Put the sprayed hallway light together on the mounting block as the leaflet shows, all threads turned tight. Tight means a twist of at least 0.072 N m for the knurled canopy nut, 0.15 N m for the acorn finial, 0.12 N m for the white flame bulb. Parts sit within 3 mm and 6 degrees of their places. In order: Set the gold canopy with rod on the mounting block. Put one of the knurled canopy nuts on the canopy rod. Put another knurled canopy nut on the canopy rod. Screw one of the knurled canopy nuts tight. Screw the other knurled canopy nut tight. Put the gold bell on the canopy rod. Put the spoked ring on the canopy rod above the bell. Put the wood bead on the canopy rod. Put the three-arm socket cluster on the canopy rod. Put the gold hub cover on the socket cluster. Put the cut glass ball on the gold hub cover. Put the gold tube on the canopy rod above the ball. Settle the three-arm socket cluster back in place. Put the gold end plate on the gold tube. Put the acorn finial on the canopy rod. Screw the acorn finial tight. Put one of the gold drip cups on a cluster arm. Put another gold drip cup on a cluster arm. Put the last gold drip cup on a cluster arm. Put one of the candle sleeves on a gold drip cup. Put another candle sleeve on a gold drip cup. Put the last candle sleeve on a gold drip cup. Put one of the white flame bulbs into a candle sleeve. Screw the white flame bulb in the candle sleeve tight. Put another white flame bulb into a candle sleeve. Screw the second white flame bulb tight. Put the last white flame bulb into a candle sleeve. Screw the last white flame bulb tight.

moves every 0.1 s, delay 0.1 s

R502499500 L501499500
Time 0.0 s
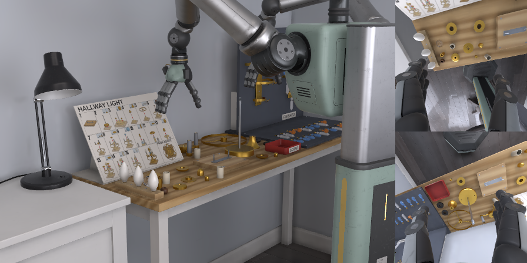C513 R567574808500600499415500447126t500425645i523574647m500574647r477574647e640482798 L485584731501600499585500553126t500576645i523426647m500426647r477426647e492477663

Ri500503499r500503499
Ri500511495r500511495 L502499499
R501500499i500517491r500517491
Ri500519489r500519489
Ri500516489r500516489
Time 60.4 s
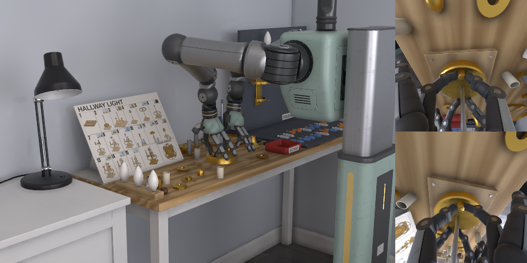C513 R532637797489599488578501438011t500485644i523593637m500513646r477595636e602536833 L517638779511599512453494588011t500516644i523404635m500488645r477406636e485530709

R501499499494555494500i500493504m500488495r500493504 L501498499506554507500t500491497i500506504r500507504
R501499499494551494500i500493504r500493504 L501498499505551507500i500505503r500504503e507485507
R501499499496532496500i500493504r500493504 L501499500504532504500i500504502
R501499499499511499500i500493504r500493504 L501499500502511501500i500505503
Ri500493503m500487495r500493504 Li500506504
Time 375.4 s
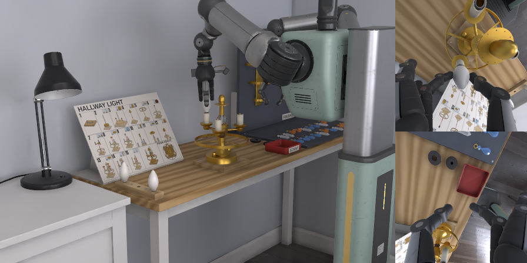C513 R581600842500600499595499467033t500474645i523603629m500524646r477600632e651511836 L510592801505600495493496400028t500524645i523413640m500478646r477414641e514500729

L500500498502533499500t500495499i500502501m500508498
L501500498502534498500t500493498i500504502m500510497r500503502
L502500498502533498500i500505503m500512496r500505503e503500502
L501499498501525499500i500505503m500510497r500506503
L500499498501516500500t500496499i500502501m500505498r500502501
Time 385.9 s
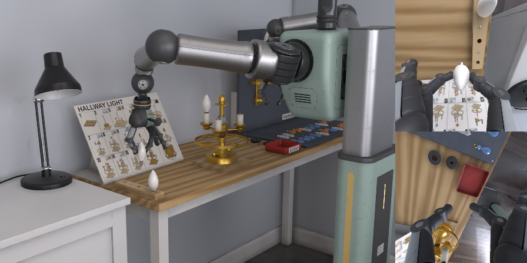C513 R580600841500600499595499467033t500474645i523603629m500524646r477600632e651511836 L458616726495600505427500432026t500523644i523414641m500479646r477415642e477522654

L554468524500484500500e505469523
L554469523500484499500i500503502r500504502e507466527
L555469523500484499500e510464530
L553470522500484499500r500503501e512466531
L553469523501484499500i500500499e517465532
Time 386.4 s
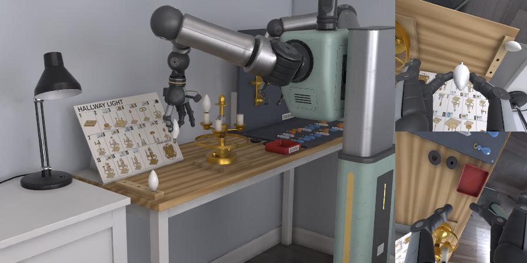C513 R580600842500600499595499467033t500474645i523603629m500524646r477600632e651511836 L486600738493600504450500414026t500523644i523419644m500479646r477419644e482504667

L554468523501484499500i500499499r500503501e519467534
L555469522500484499500i500500499e522468535
L554469523500484499500i500503501e526468534
L553470523500484499500e527472533
L552471525501483499500e526479535
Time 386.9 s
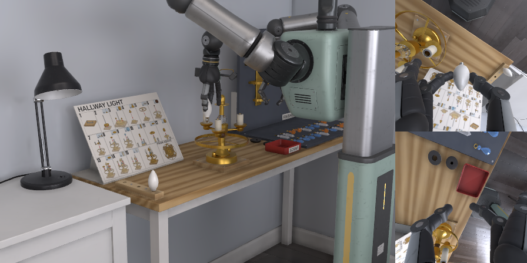C513 R581600842500600499595499467033t500474645i523603629m500524646r477600632e651511836 L515583751492600502477500403026t500523644i523420644m500479646r477422645e495487685

L551473529501483499500e527484539
L548480536500482499500e530491545
L543488543500480499500e532497550
L530501550500481499500e530506552
L517513555501482499500e528515552
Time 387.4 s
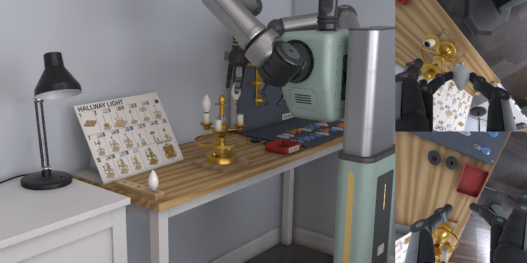C513 R581599842500600499595500467033t500474645i523603629m500524646r477600632e651510836 L540573770493600499511500401026t500523644i523422645m500479646r477422645e512482710

L507520551501485500500e524520545
L501520542501488500500e520520536
L499517528501492500500
L499513515501496500500
L499508506502498500500
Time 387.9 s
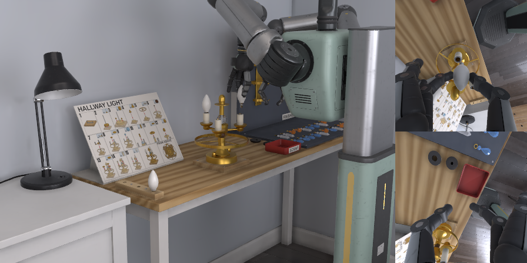C513 R581600842500600499595499467033t500474645i523603629m500524646r477600632e651511836 L544582792493600497533499405026t500523644i523422645m500479646r477422645e521490726

L498504502
hold
hold
hold
hold
hold
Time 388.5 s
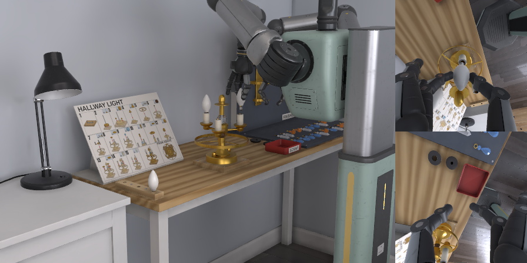C513 R581600842500600499595499467033t500474645i523603629m500524646r477600632e651511836 L543585794493600498534501406026t500523644i523422645m500479646r477422645e521492728

hold
hold
L500499497
hold
hold
L499500498
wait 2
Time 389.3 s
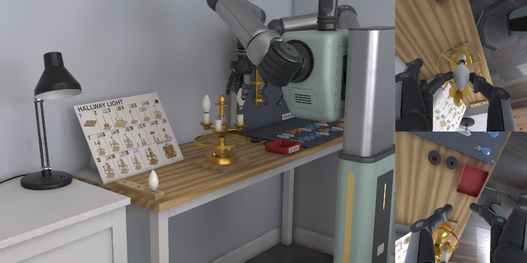C513 R581600842500600499595499467033t500474645i523603629m500524646r477600632e651511836 L543585794493600498534501406026t500523644i523422645m500479646r477422645e520492727

L499503498
L498508497
L498510497
L499508498501500500500
L500505498
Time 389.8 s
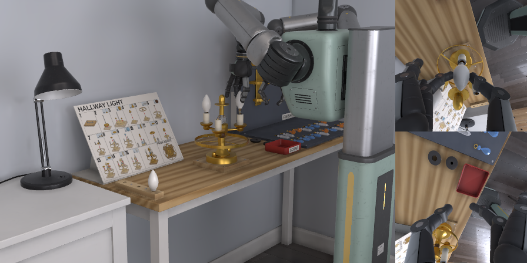C513 R581600842500600499595499467033t500474645i523603629m500524646r477600632e651511836 L542588794493600498534501406026t500523644i523422645m500479646r477422645e519494728

hold
hold
hold
L501501499
L501503499
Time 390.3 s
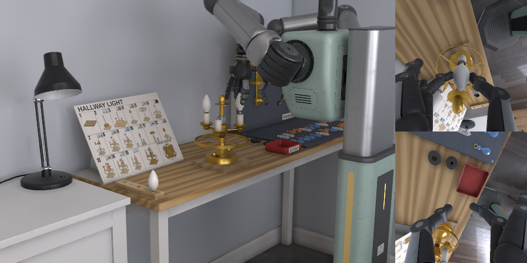C513 R581600842500600499595500467033t500474645i523603629m500524646r477600632e651511836 L542589794493600499534501406026t500523644i523422645m500479646r477422645e518494728

L501504499499504500500
L500504499498510500500
L500502499498526500500e508494502
L499501499497543500500
L500501498497551500500
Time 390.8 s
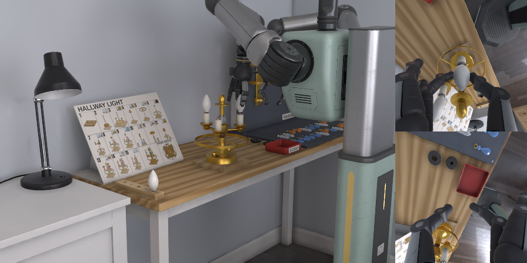C513 R581599842500600499595500467033t500474645i523603629m500524646r477600632e651510836 L543591794493600498507499400026t500523645i523422645m500480646r477422645e521492729

L499501498497552499500e512489498
L499501498496552499500
L500501498496552500500
L499501498496553500500
L499500498496552500500e515489499
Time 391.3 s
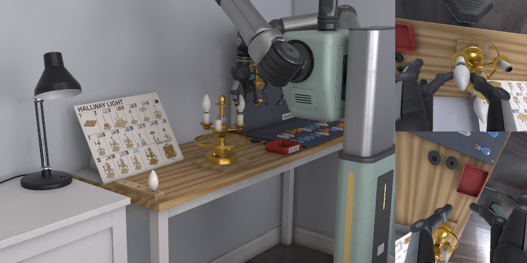C513 R581600842500600499595500467033t500474645i523603629m500524646r477600632e651511836 L543591794493600498422494438026t500524645i523422645m500480646r477422645e527486727

L499501498496551500500
L499501498496552500500
L499500498496552500500e506498501
L498501498497552499500e500502502
L498501499497552499500e498503502
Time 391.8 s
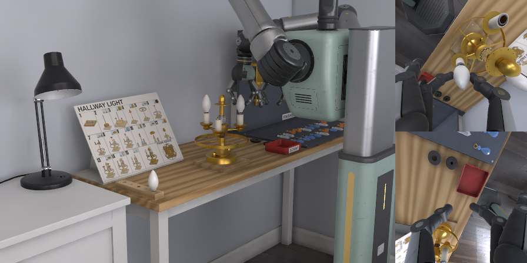C513 R581600842500600499595500467033t500474645i523603629m500524646r477600632e651511836 L543591794493600498405494529026t500524645i523422645m500480645r477422645e531483726

L498500499497552500500e502501503
L499501499497551501500e503501503
L499501499497551501500e501503503
L499500499496553500500e502502502
L498500499496552500500e502501502
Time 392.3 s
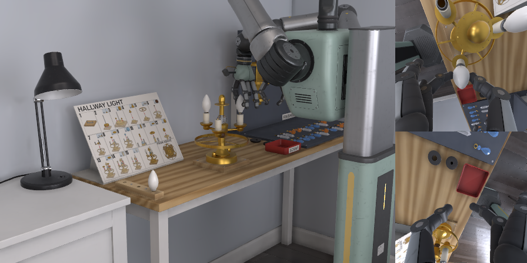C513 R581600842500600499595500467033t500474645i523603629m500524646r477600632e651511836 L543591793493600498461499592026t500523644i523422645m500479646r477422645e531483726

L499501499497551500500e500502502
L499501499497548500500e499502502
L499500499498530500500
L499500499499512500500
hold
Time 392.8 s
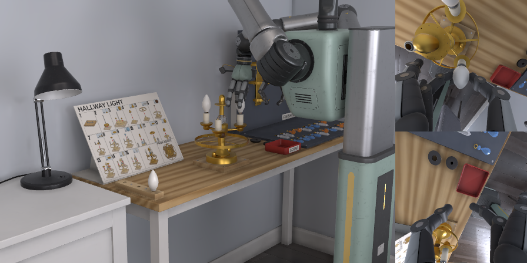C513 R581600842500600499595500467033t500474645i523603629m500524646r477600632e651510836 L543591794493600498543505590026t500522644i523422645m500479646r477422645e532483726

hold
L500499499500500500500
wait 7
Lt500493498
L499500498500499500500t500496499m500507498
L499500498501498500500t500501500m500500501
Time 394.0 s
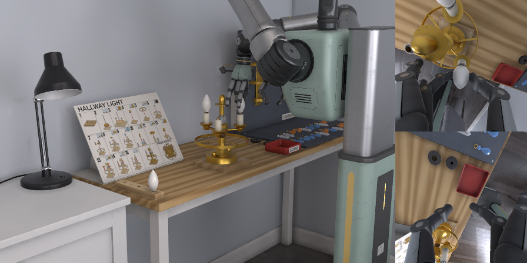C513 R581600842500600499595500467033t500474645i523603629m500524646r477600632e651510836 L543591794494600497544505590026t500522644i523422645m500479646r477422645e532483726

L499500498501497500500m500499500
L499500498501493501500t500501500
L499500498501476501500t500501500m500499499
L500500498503458500500t500501500m500498500
L500500498504450500500t500503500m500497500
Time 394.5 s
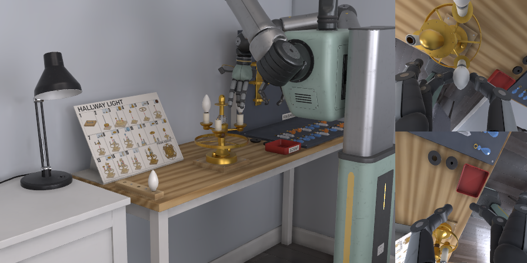C513 R581600842500600499595500467033t500474645i523603629m500524646r477600632e651510836 L543592794493600498511503599031t500525644i523422645m500476646r477422645e528485727

L500500498504448501500
L501499499503448501500i500497499m500498500r500497499
L502499499503448500500i500488493r500487493e492512505
L501499499504448501500i500484491r500483491
L500500498504449501500t500501500i500484490r500484490
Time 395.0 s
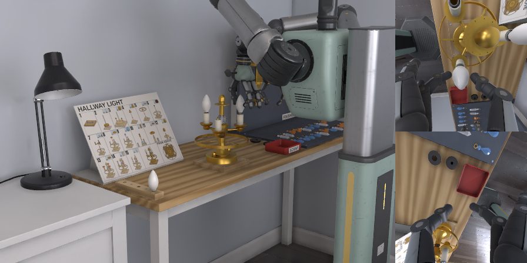C513 R581600842500600499595500467033t500474645i523603629m500524646r477600632e651510836 L543592794493600498430497571036t500528644i523415641m500474647r477415642e523490728

L500499498504448501500i500487491r500489492
L500499499503448500500r500493494
L501500499504447500500i500495496r500493494e499505503
L501500499504447501500
L500498498504448501500e503499502
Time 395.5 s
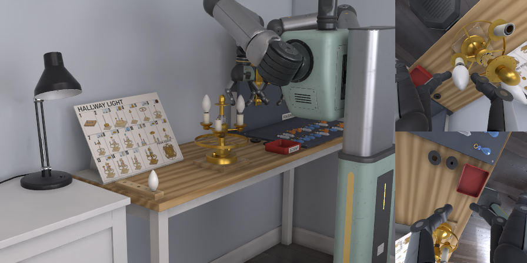C513 R580600842500600499595499467033t500474645i523603629m500524646r477600632e651510836 L543592794493600498404493472037t500528644i523399630m500474647r477399631e518496730

L500499499504448500500e502499501
L499499499504448501500i500499499e503499501
L500500499504448500500e500503502
L500499498504448500500e501501502
L500499498503448500500i500498498e500502502
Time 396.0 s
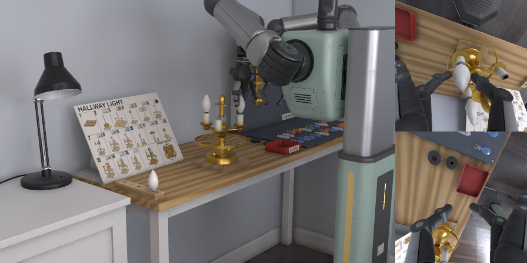C513 R581600842500600499595499467033t500474645i523603629m500524646r477600632e651510836 L543592794493600498469496405037t500528644i523399631m500474647r477398629e519496729

L500499498504447501500e501502502
L500500498504452501500
L500499498502469500500
hold
hold
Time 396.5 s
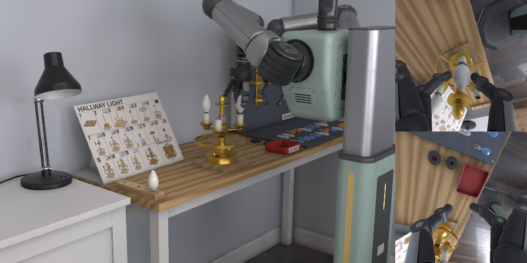C513 R581600842500600499595499467033t500474645i523603629m500524646r477600632e651510836 L542592794494600498534500406037t500528644i523399631m500474647r477398629e517498730

hold
Lt500499500i500498498m500502500
Lt500496500m500505500
L500500498500502500500e504497501
L500500498500507500500t500496500i500498498m500504500
L501499498499524500500t500500501m500501500
L500499499498542500500t500497499i500499499m500506498r500501501
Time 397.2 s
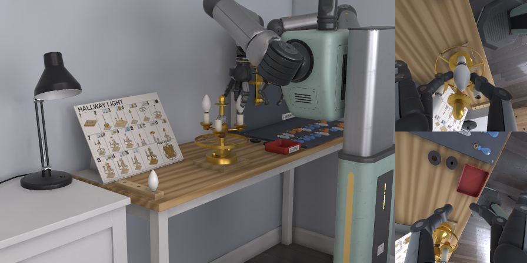C513 R581600842500600499595500467033t500474645i523603629m500524646r477600632e651510836 L543592794494600498525500403029t500525645i523400631m500478647r477398629e518496729

L501499499497550500500t500493498i500502501m500512496r500504503e511489499
L501499498496552499500t500491497i500505504m500514495r500508506
L501499498496553499500i500506505
L501499498497552499500t500491498i500505503m500514496r500506505e513488499
L500499498497553500500t500491497i500503502r500507504
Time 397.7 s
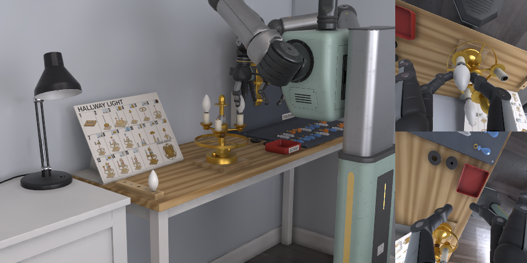C513 R581600842500600499595499467033t500474645i523603629m500524646r477600632e651510836 L543592794493600498437494422027t500525645i523407638m500480646r477405635e524489728

L500499497496552500500i500503502m500513496r500507504
L500499497496553499500i500506503r500507504e515489499
L500499498496552499500i500505503r500507504
L500499497497552500500
L500499497497553500500i500505502r500507504e508496500
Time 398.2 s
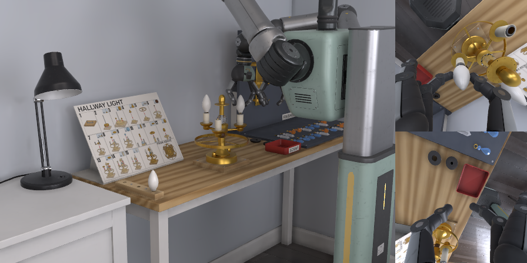C513 R581600842500600499595499467033t500474645i523603629m500524646r477600632e651510836 L543592794494600498401494509027t500524644i523414642m500479646r477415641e531483726

L499499498496552500500i500504502r500506503e500502502
L499499498496553500500
L499499498497552499500i500504502e502500501
L499499498497552499500e498503501
L498499498497552500500e499502502
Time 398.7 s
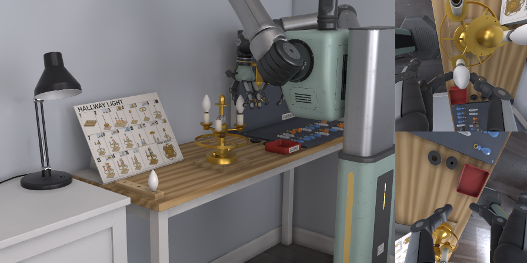C513 R581600842500600499595500467033t500474645i523603629m500524646r477600632e651511836 L543592793494600498452499588027t500524644i523420644m500479646r477422645e531483726

L498499498497552500500e502500502
L498499498496553500500e500502502
L498499498496549500500e499503502
L498499498498530500500
L499499498500511500500
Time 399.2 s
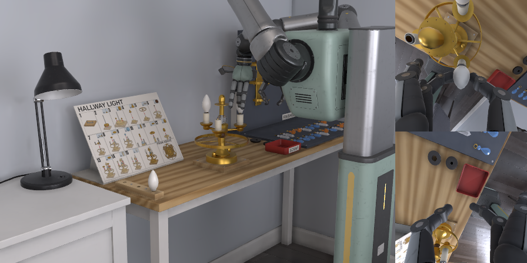C513 R581600842500600499595500467033t500474645i523603629m500524646r477600632e651510836 L543592793493600498540505592027t500524644i523421645m500479646r477422645e531483726

hold
hold
Lt500494499m500510497
L499499499500498500500t500498499m500504499
L499499499500497500500t500501500m500499500
L499499499500492501500
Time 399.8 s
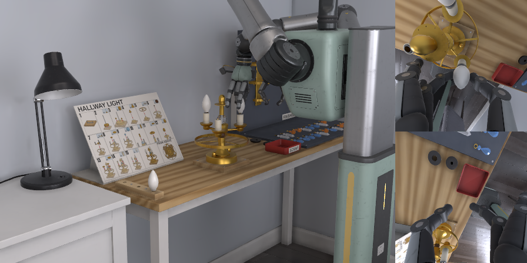C513 R581600842500600499595500467033t500474645i523603629m500524646r477600632e651510836 L543592793494600498544504590028t500524644i523421645m500479647r477422645e531483726

L499499498501475501500t500501500m500499500
L500500498503458501500t500501500
L500500499504449501500t500503500m500497500
L501500498504448500500
L501499498504447500500
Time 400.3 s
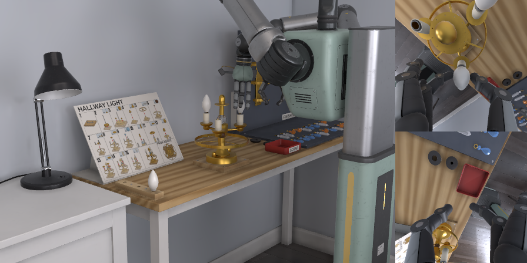C513 R581600842500600499595499467033t500474645i523603629m500524646r477600632e651510836 L542592793493600498481501598033t500527644i523421645m500476647r477422645e525488727

L501499499504448501500t500501500i500496498m500498500r500496498
L501499499503447501500t500500501i500486492r500487493e493512505
L500499499503448501500i500482489r500483490
L500499498504448501500i500485491m500499500r500484490
L500499498504447501500i500489492r500489492
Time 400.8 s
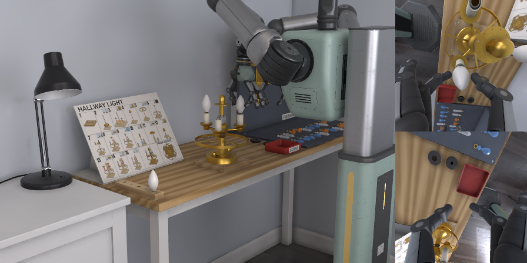C513 R581600842500600499595500467033t500474645i523603629m500524646r477600632e651510836 L543592794493600498408495540037t500528645i523407637m500474647r477408638e519495729

L500500499504448500500i500493494r500492494e499505503
L500500499504448500500e503500502
L501499499504448501500i500497497e503499501
L501499499504447501500i500497497r500499499e501502502
L500499499504447501500i500496496e501501502
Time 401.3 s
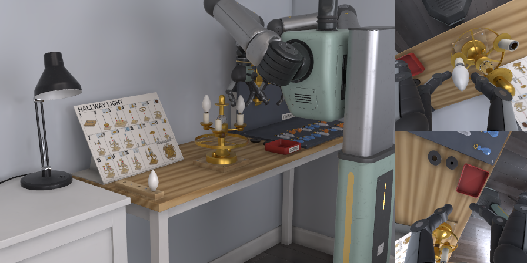C513 R581600842500600499595499467033t500474645i523603629m500524646r477600632e651510836 L543592794493600498416493446037t500528645i523400632m500473647r477398630e519496730

L499499499504448500500e500503502
L499499499504448500500i500497498e501501501
L500499498504448500500e500502501
L500499498504448501500e501501502
L500500498503451501500
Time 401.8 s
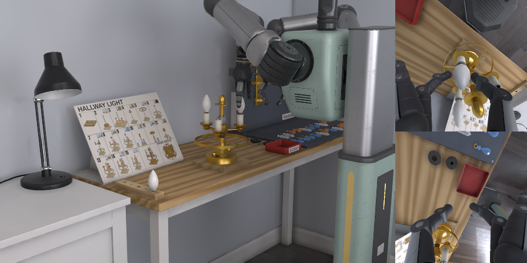C513 R581600842500600499595499467033t500474645i523603629m500524646r477600632e651511836 L543592794493600498488497401037t500528645i523399630m500473647r477398629e518496730

L500499498502469500500
L500499498501488500500
hold
hold
L500499498500501500500t500498500m500502500
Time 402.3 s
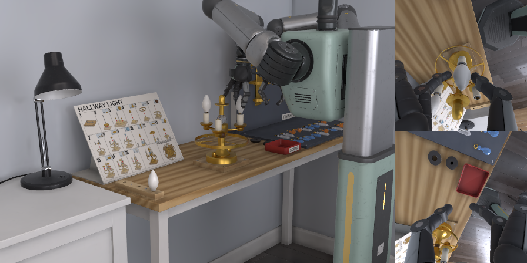C513 R581600842500600499595499467033t500474645i523603629m500524646r477600632e651510836 L542592794493600498535500406037t500528645i523398629m500473647r477398629e517498730

L500500498500502500500t500494500m500505500
L500500498500503500500m500505500
L500499499500506500500t500498499m500503499e503497500
L500499499499523499500t500496498i500503502m500506498r500503502
L501499499497542499500t500492497i500506505m500511496r500506505
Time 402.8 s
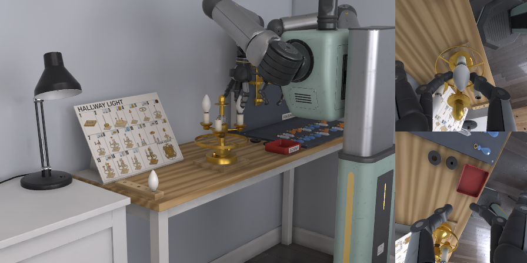C513 R581600842500600499595500467033t500474645i523603629m500524646r477600632e651510836 L543592794493600498526500404030t500525645i523398630m500478646r477398630e518497730

L500499499496551500500t500490497i500506505m500512496r500506505e512487499
L501499498497552500500t500490497i500506505m500513496r500506505
L501499498497552499500i500506505r500506505
L501499498496553499500i500507505r500507505e513488498
L501499498496552499500i500507504r500507504
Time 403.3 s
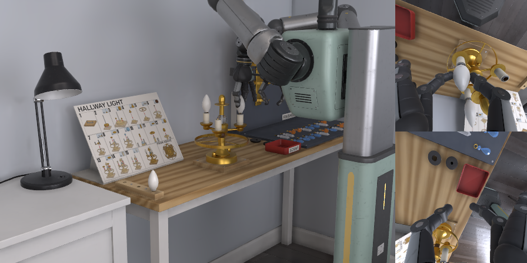C513 R581600842500600499595499467033t500474645i523603629m500524646r477600632e651510836 L543592794493600498438495422027t500524645i523406637m500479645r477406637e524490728

L501499498496553500500i500506504r500505503
L500499497497553500500i500507504r500506503e515488498
L500499497496553499500i500507504r500507504
L500499497496551500500i500504502
L500499497497552500500i500503501r500505503e508496501
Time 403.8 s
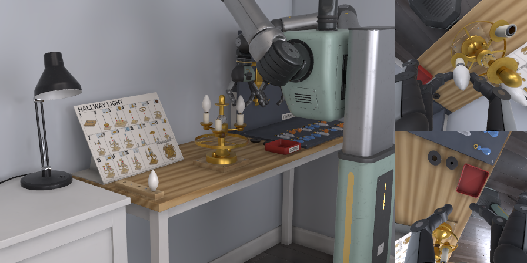C513 R581600842500600499595499467033t500474645i523603629m500524646r477600632e651510836 L543592794494600498401494509027t500524645i523417643m500479646r477417643e531484727

L499499497497553500500i500503501e502500501
L499499498496552499500e501501502
L499499498496552500500i500503501e501502502
L499499498497552500500e499503502
L499499498497553500500e500501501
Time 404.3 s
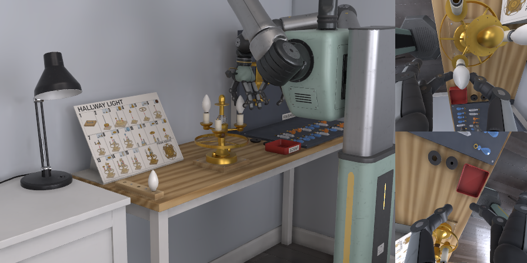C513 R581600842500600499595499467033t500474645i523603629m500524646r477600632e651510836 L543593793493600498451499587027t500524644i523421645m500479646r477420645e531483726

L498499498496552499500e502500501
L498499498496552500500e500502502
L498499498497549500500
L498499498498531500500
L499499498499510500500
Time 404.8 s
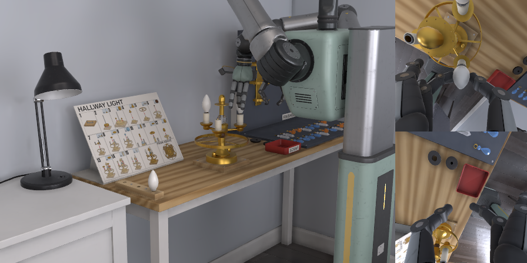C513 R581600842500600499595500467033t500474645i523603629m500524646r477600632e651510836 L543593793493600498535504594027t500523644i523422645m500479646r477421645e532483726

hold
hold
Lt500496499m500507498
Lt500501500m500501500
L499499498500497501500m500499500
L499499498501492501500
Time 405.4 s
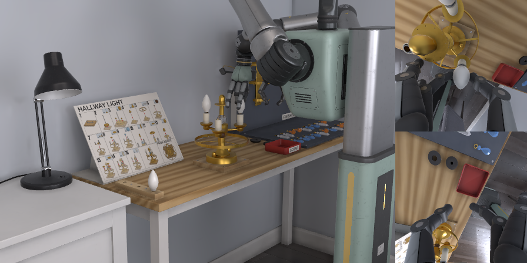C513 R581600842500600499595499467033t500474645i523603629m500524646r477600632e651510836 L543592793493600498543505590029t500525644i523422645m500478646r477421645e532482726

L500499499502474500500t500501500m500499500
L500499498503456500500m500498500
L500500498504446501500t500503500m500497500
L500500499504445501500
L501499499504444501500
